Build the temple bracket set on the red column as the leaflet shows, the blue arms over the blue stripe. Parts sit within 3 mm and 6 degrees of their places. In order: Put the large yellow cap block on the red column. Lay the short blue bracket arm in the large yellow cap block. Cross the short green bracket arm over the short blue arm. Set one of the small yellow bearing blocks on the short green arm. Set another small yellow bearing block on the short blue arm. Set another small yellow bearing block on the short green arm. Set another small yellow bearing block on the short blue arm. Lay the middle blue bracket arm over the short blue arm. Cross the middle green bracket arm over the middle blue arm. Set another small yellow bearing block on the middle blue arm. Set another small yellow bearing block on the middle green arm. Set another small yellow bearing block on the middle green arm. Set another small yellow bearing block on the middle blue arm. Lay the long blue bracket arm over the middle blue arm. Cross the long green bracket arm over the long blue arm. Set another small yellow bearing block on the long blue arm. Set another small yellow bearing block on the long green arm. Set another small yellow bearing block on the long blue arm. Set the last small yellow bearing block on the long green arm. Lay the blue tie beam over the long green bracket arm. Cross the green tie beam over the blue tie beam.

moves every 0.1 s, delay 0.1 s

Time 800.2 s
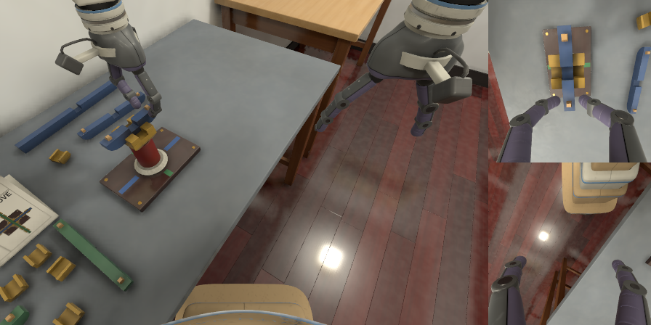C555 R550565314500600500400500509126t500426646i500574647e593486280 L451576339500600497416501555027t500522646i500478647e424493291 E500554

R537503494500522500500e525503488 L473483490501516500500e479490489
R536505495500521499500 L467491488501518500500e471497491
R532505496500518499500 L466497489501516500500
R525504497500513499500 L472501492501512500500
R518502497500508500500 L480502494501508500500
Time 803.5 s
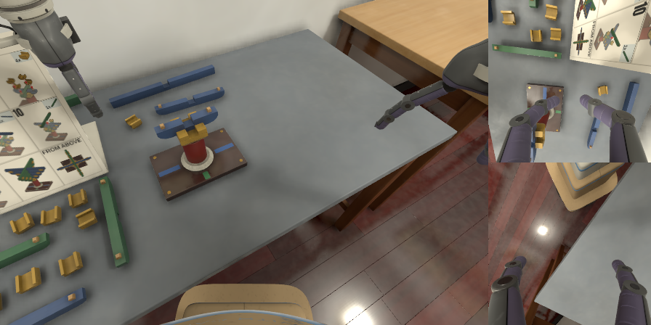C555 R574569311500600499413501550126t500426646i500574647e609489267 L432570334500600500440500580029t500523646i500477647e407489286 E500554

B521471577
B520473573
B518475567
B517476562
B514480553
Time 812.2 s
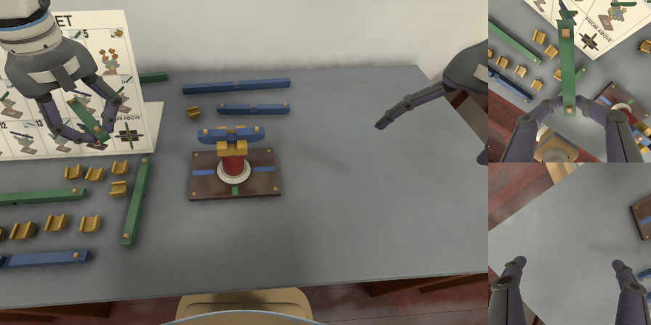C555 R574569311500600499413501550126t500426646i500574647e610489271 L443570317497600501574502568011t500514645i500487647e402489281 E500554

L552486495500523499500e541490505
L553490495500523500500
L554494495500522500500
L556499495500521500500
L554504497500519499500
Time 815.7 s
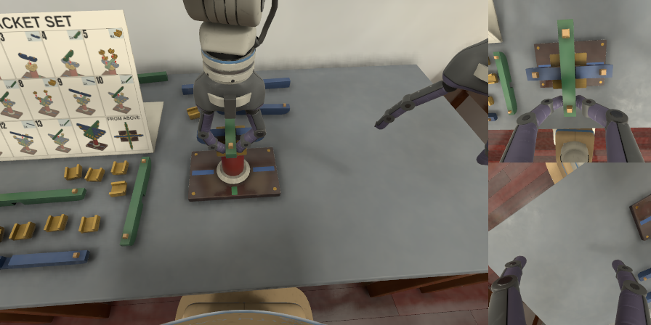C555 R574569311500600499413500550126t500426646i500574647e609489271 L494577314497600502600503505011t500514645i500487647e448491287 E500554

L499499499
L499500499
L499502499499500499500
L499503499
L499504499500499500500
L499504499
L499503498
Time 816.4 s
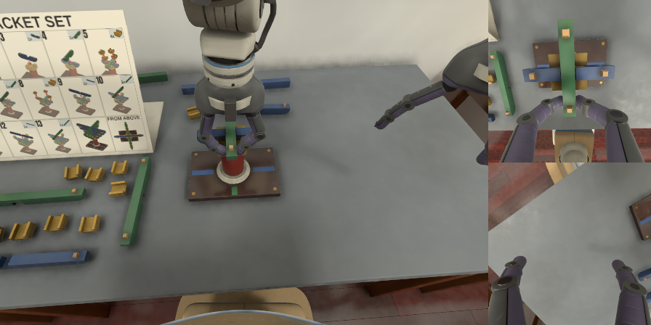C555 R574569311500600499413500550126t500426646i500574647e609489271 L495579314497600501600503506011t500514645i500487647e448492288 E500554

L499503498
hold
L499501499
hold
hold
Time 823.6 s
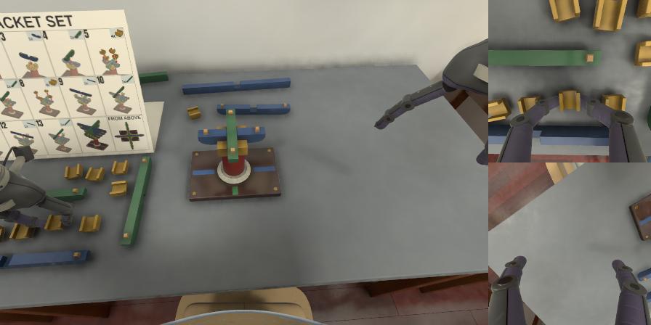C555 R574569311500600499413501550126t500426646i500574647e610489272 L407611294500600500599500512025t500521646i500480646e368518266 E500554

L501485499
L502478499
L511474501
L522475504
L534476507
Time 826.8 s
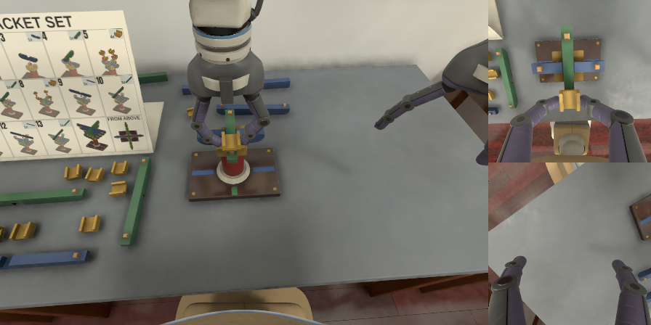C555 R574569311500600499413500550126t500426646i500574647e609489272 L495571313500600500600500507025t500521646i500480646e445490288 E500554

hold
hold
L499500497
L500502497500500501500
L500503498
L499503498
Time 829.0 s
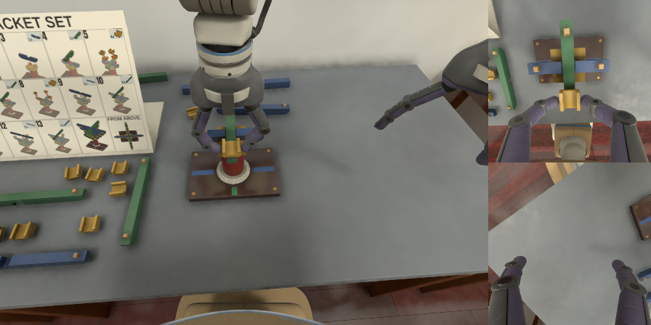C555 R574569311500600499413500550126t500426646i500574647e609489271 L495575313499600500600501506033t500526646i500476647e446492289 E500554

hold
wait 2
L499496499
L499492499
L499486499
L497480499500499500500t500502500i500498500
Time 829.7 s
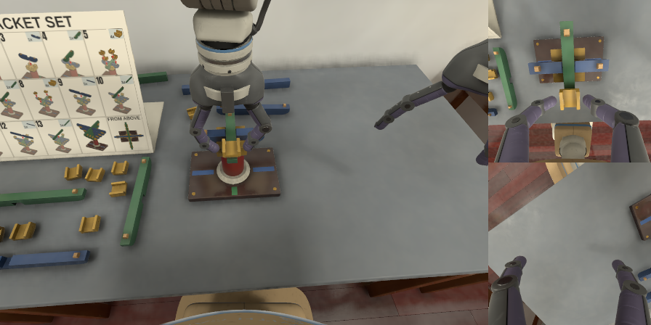C555 R574569311500600499413500550126t500426646i500574647e609489271 L495574313499600500600501506039t500528646i500473647e446491288 E500554

L491477497500495500500
L483478496500491500500t500501500e486487491
L474485494500486500500e477487492
L468494493500483500500e470491496
L469502493500484500500
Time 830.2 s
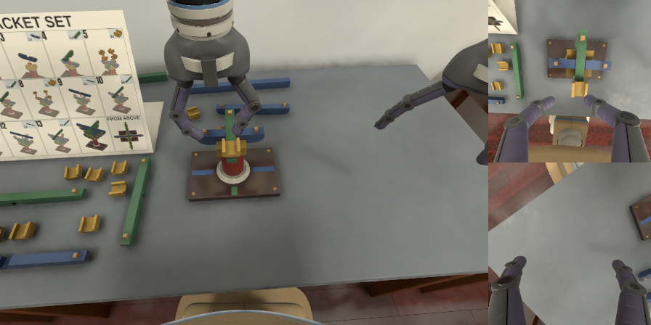C555 R573569311500600499413500550126t500426646i500574647e609489271 L488564311499600500598501518042t500530646i500471647e440485284 E500554

L473505494500487500500
L481505495500491500500
L489503497
L494501498
hold
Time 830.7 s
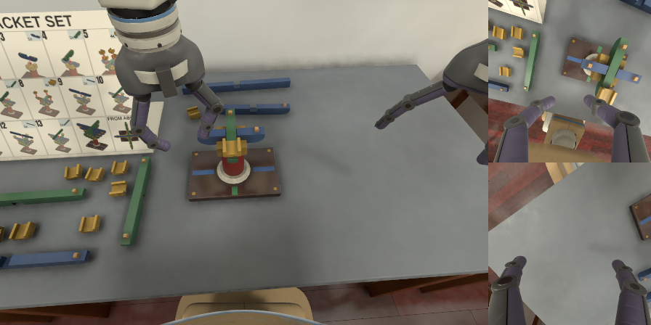C555 R574569311500600499413500550126t500426646i500574647e610489271 L477566309500600500593500538042t500529646i500471647e428485285 E500554

hold
L499499499500499500500
hold
hold
hold
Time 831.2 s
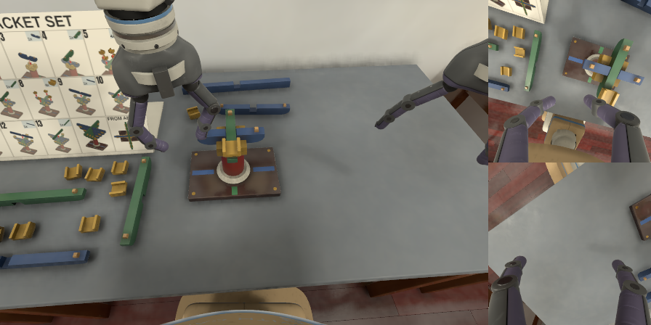C555 R574569311500600499413500550126t500426646i500574647e610489271 L477566309500600500592500538042t500529646i500471647e427485285 E500554

R499496499e500501504 L500496499
R499491499e502501506 L500491499e502496502
R499486499e503497507 L499486498e501492503
R499482498e503493507 L499482498e501488503
R499477498e502489506 L499478499e502483502
R499473499e500484504 L499474499e503481500
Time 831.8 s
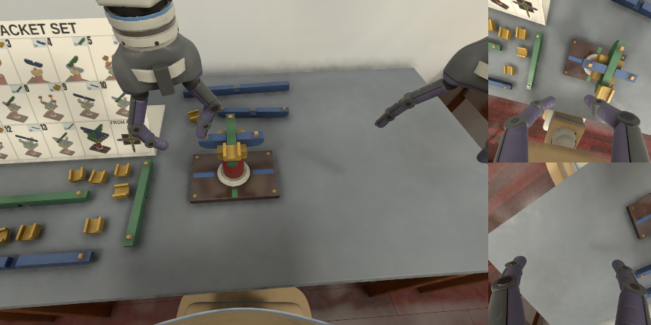C555 R574568312500600500413500550126t500426646i500574647e611492274 L477565310500600500592500538042t500529646i500471647e427485286 E500554

R499471499e497480502 L499472499e503480500
R499475499e497480501 L499476498e502482501
R498478499e498480501 L499478498e502482501
R499480499e498480501 L499480499e502482501
R499479499e498479501 L499479499e502482501
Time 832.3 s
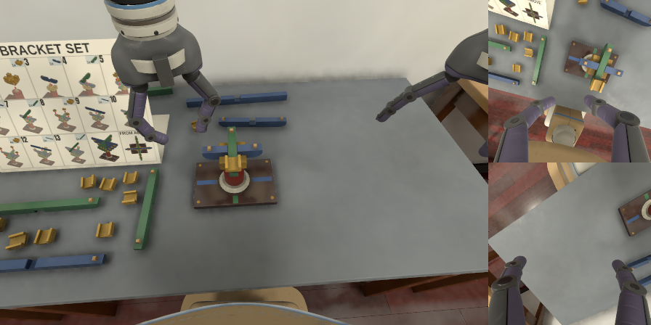C555 R574567313500600500413500550126t500426646i500574647e611493276 L477564311500600500592500538042t500529646i500471647e428487287 E500554

R499479498e498480501 L498480499e502482502
R498477498e498479501 L498478499e502481501
R499478499e499479501 L499478499e502481501
R499477499e498479501 L499477499e502481501
R499478499e498480501 L499479499e502482502
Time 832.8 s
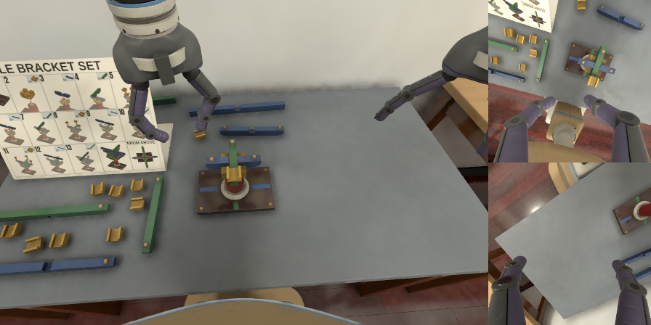C555 R574567314500600500413500549126t500426646i500574647e611493276 L477564313500600500592500538042t500529646i500471647e428488289 E500554

R499477499e498479501 L499478498e502482501
R499478499e498480501 L499479498e502482501
R499480498e499481502 L499480498e502483502
R498478499e498480502 L499478499e502481502
R498478499e498479502 L499478499e502481502
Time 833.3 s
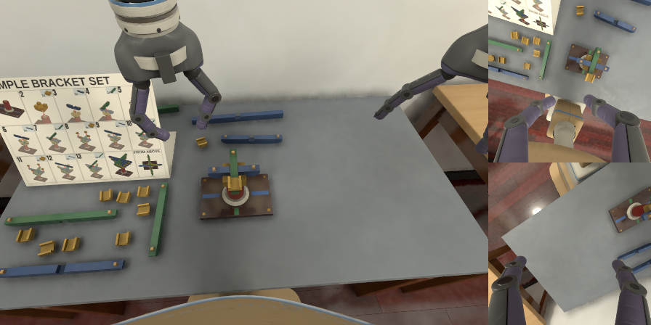C555 R574567315500600499413500550126t500426646i500574647e610494277 L477564313500600500592500538042t500529646i500471647e428489290 E500554

R499477499e498478501 L498477499e502481502
R499477498e499479501 L498478498e502481502
R499477498e498479501 L499478498e502481502
R499477498e498479501 L499478499e502481502
R499479499e498480502 L499479499e502483503
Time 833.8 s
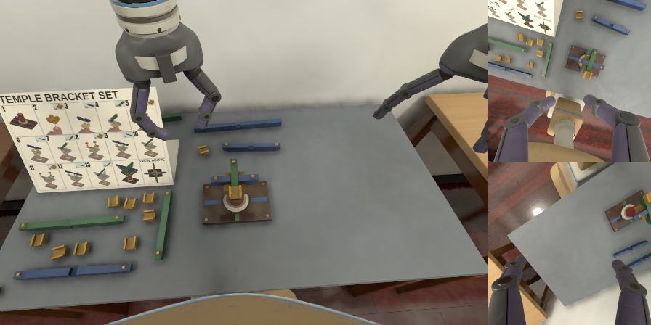C555 R574567316500600499413500550126t500426646i500574647e610494277 L477565314500600500592500538042t500529646i500471647e428490291 E500554

R499482499e499482503 L499482498e502485504
R499486499e499485503 L498487498e501488505
R499491499e499491502 L498492499e501494504
L499496499e502500503
hold
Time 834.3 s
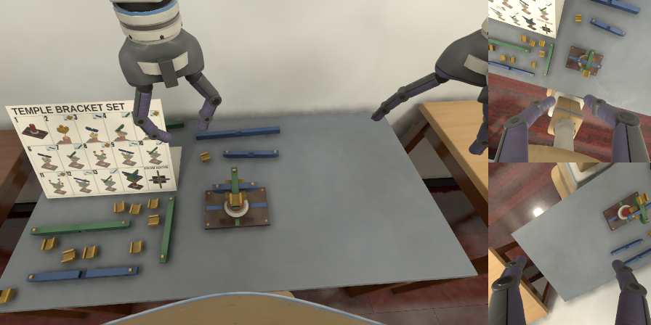C555 R574569316500600500413500550126t500426646i500574647e610495278 L477566314500600500592500538042t500529646i500471647e428492293 E500554

hold
L496501497500499500500
R498498498 L491504496500497500500e494499499
L484510495500493500500e485498497
L476516493500488500500e478498496
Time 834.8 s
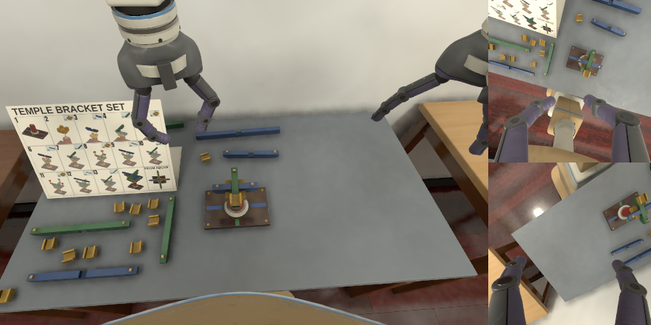C555 R574569316500600499413500550126t500426646i500574647e610494278 L475567314499600500592501540042t500529646i500471647e426492293 E500554

L467523491500483500500e471499495
L462528491500479500500e467501494
L460529490500475499500e465509497
L459530490500473499500e464517500
L460529492500472500500e465520500
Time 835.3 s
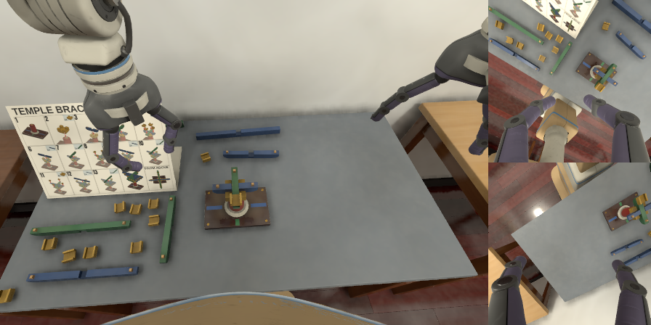C555 R574569316500600499413500550126t500426646i500574647e610494278 L459580310500600500574500567042t500529646i500471647e411493291 E500554

L461528493500471500500
L462527494500471500500
L462527494500471501500
L464526494500471501500
L464526495500470500500
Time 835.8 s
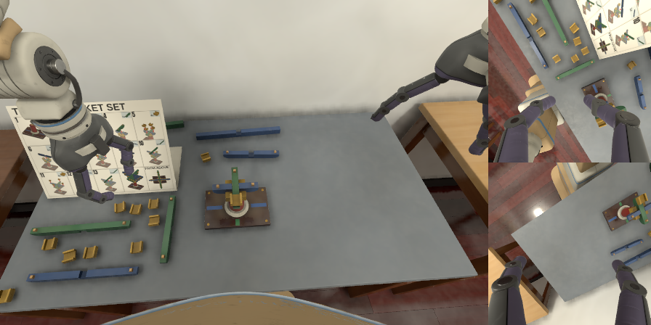C555 R574569316500600499413500550126t500426646i500574647e611494278 L439596307500600500530500595042t500529646i500471647e393504289 E500554

L464526495500470500500
L464525496500470501500
L465525496500470501500
L465525496501470500500
L466524496501471500500
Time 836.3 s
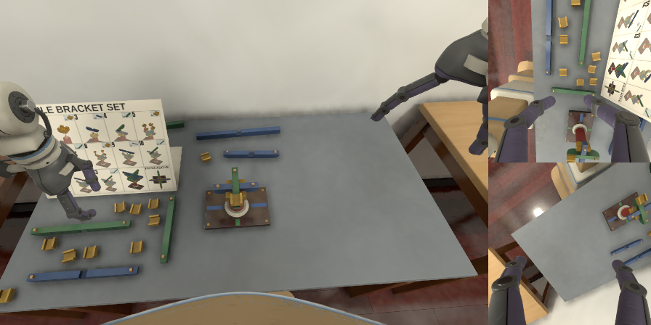C555 R574569316500600500413500550126t500426646i500574647e611494278 L420610305500600499475501597042t500529646i500471647e378517282 E500554

L465525496500470501500
L466524497500471501500
L465526497500470501500
L464526497501470501500e487522482
L464526497501471501500e486525481
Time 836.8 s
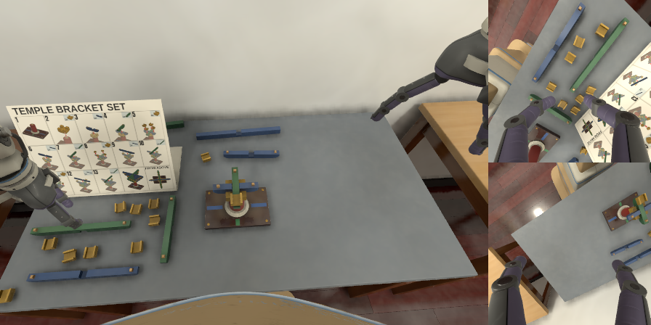C555 R574569316500600500413500550126t500426646i500574647e611495278 L400626304500600499425501566042t500529646i500471647e367530270 E500554

L464526496501471500500e490521482
L462527496501472500500
L462528496501472501500
L461529496500473501500
L460530495500474500500
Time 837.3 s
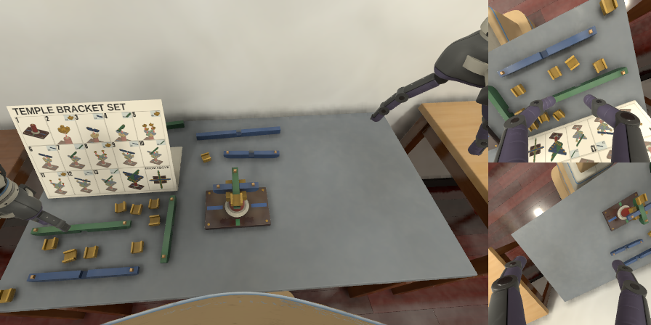C555 R574569316500600500413501550126t500426646i500574647e611495278 L382640303500600500403500525042t500529646i500471647e363538264 E500554

L462529495501476500500
L467525495501480501500
L473520496501485501500
L483512497501491501500
L492506498501496501500
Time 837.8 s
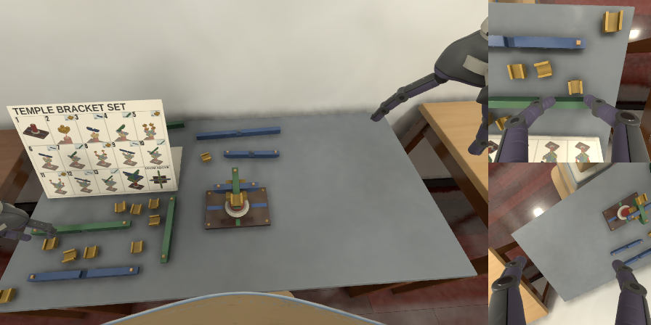C555 R574569316500600500413501550126t500426646i500574647e611495278 L363655301501600499401500485042t500529646i500471647e364545263 E500554

L498501499
L500499499
L501498499500500500500
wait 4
L502498499
L503498499
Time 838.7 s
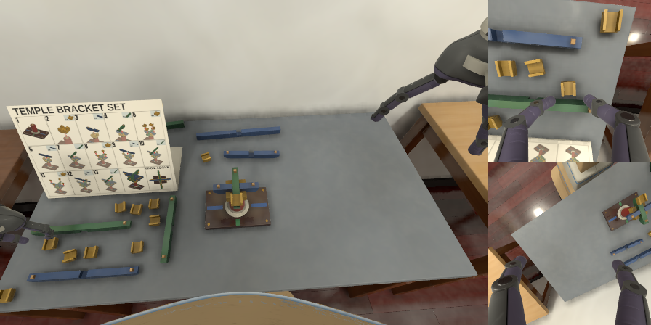C555 R574569316500600499413501550126t500426646i500574647e611495278 L361657301500600500402500481042t500529646i500471647e364546263 E500554

hold
hold
L501502499
L501507499
L501513499
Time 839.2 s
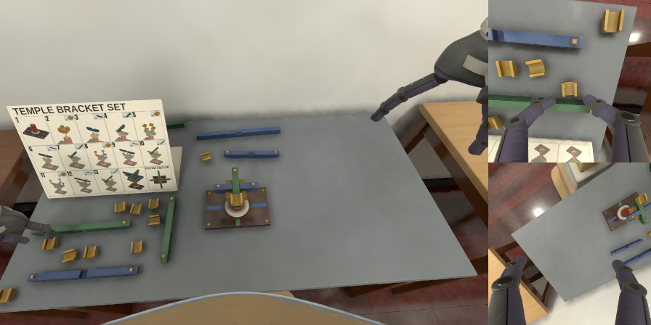C555 R574569316500600500413501550126t500426646i500574647e611495278 L361657301500600500402500481042t500529646i500471647e364546264 E500554

L501517499
L501518499
L501516499
L501512499
L501509499t500495500i500505500
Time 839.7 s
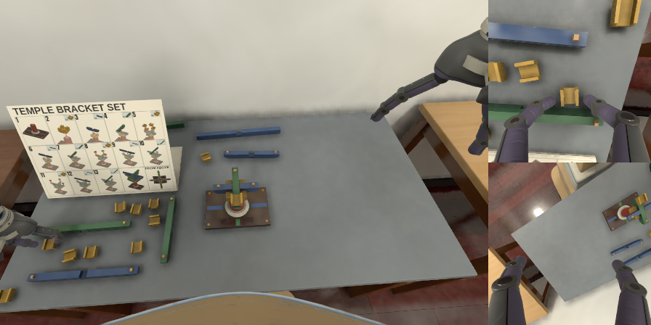C555 R574569316500600499413501550126t500426646i500574647e611495278 L361666301500600500402500481042t500529646i500471647e367552267 E500554

L501505499
L501502499t500495500i500505500
Lt500495500i500505500
Lt500495500i500505500
Lt500495500i500505500
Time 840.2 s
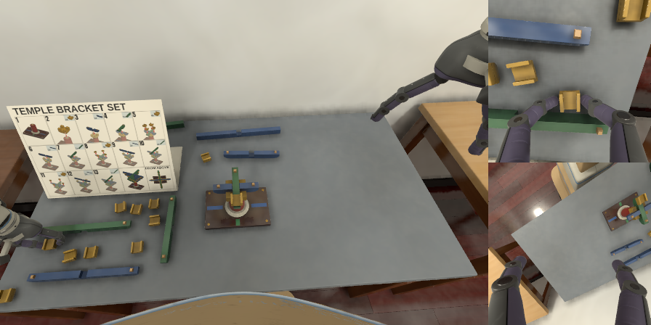C555 R574569316500600500413501550126t500426646i500574647e611495278 L361670301500600500402500481030t500523646i500476647e369554269 E500554

Lt500499499i500503499
Lt500495498i500509497
Lt500491497i500515495
Lt500489496i500516494
L501497499t500489496i500516494
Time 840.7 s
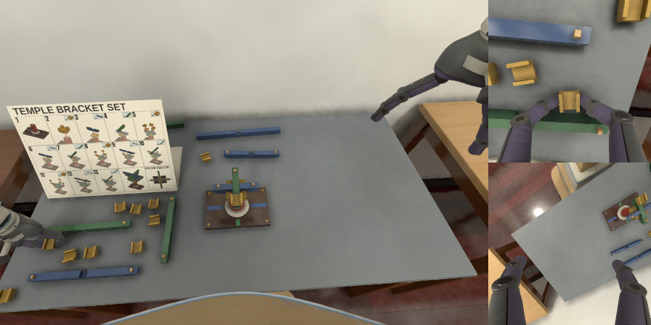C555 R574569316500600499413501550126t500426646i500574647e611495278 L361670301500600500402500481025t500521646i500479646e368554269 E500554

L501496499
L501494499
L501491499
L501483499
L502477499
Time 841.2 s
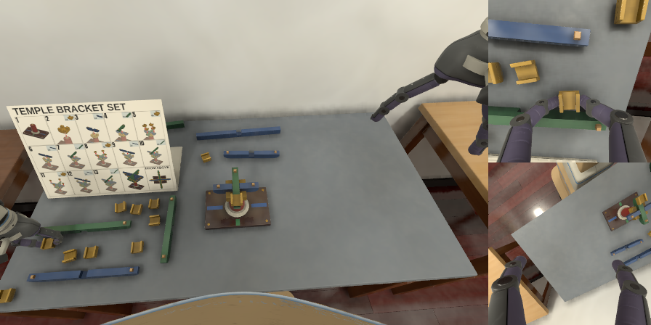C555 R574569316500600499413501550126t500426646i500574647e611495278 L361666301500600500402500481025t500521645i500479646e367552267 E500554

L512475502500502500500
L523475506500504500500
L535476510500508500500
L545478512500513500500
L551478514500517500500
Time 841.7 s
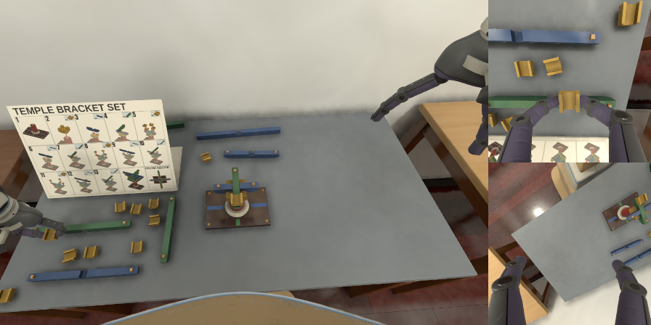C555 R574569317500600499413501550126t500426646i500574647e611495278 L372655304500600501401500490025t500521645i500479646e365546265 E500554

L552478515499520500500
L552478515499522500500e517491530
L553477515500523500500
L552477514500523500500
L551478514499524499500
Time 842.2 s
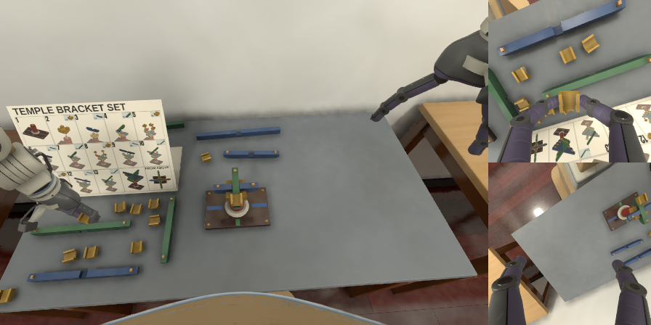C555 R574569316500600499413501550126t500426646i500574647e611495278 L399644312500600501404499527025t500521645i500479646e371542277 E500554

L549479513499524499500
L550479513500525500500
L551479513500525500500e536487532
L551480513500525500500
L551481512500525500500
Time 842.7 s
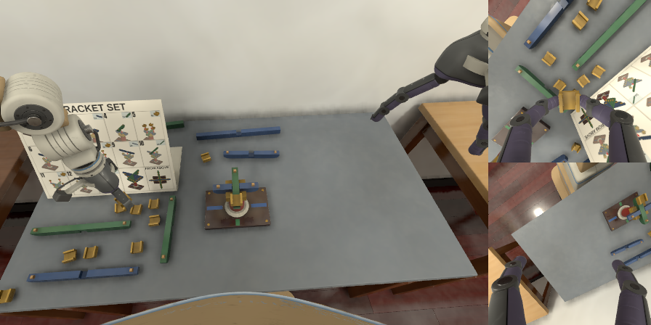C555 R574569316500600499413501550126t500426646i500574647e611494278 L425634319500600500425500566025t500521645i500479646e385537292 E500554

L553483511500525500500
L554485510500524500500
L555487510500523499500
L555490508500522499500
L555493507500521500500
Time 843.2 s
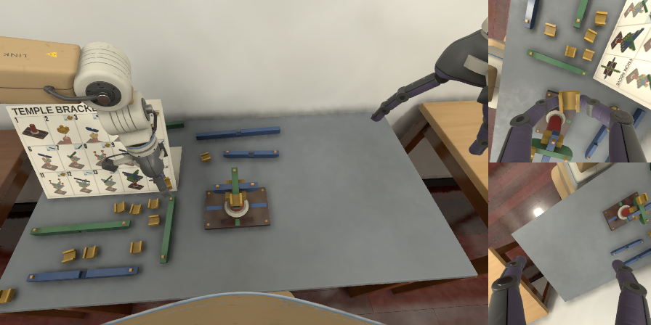C555 R574569316500600499413501550126t500426646i500574647e610494278 L452627325500600500460500592025t500521645i500479646e408532304 E500554

L556495506500520500500
L553498504500517500500e554499504
L542501502501513499500e544500499
L532503502501509499500
L519505501501505499500
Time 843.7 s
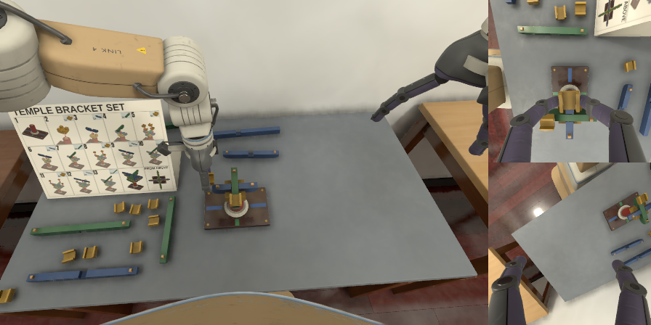C555 R574570316500600500413500550126t500426646i500574647e610495278 L479626328499600500490500600025t500521645i500479646e434532307 E500554

L508507499
L501506499
L499504499
L499501499500501500500
hold
